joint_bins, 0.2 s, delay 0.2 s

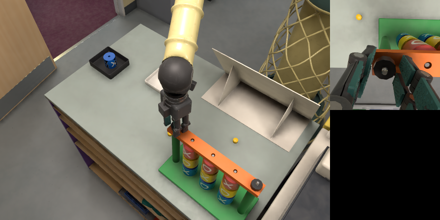R joints 107 23 42 57 -52 -68 -135, 981 -285 270, 0 0 -100, 43 90 0, 38. Torso joints 819. Camera 1402 -37 1045, -48 -32 -82, -52 85 -3

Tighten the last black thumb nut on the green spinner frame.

128 128 128 128 128 128 128 1 128
